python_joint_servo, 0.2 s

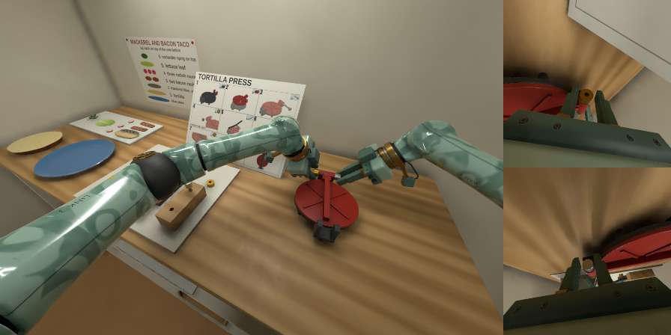R joints 89 40 -72 70 135 -84 -35, 641 -180 39, 9 64 -76, -99 14 0, 26. L joints 91 6 -76 69 90 -68 -25, 651 -95 44, 35 -52 -78, 88 -12 47, 30. Torso joints 222. Base. Head 11 40. Camera 202 17 406, 76 15 -64, 19 -98 0
right.servo_j([1.552, 0.701, -1.258, 1.222, 2.354, -1.471, -0.606])
right.gripper.move(0.026)
left.servo_j([1.586, 0.110, -1.323, 1.201, 1.567, -1.194, -0.444])
left.gripper.move(0.030)
torso.move(0.222)
base.move(0.000, 0.000, 0.000)
head.move(0.192, 0.690)

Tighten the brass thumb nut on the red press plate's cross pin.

right.servo_j([1.450, 0.834, -1.199, 1.522, 2.002, -1.138, -0.713])
left.servo_j([1.628, 0.007, -1.281, 0.951, 1.830, -1.377, -0.525])
head.move(0.190, 0.691)
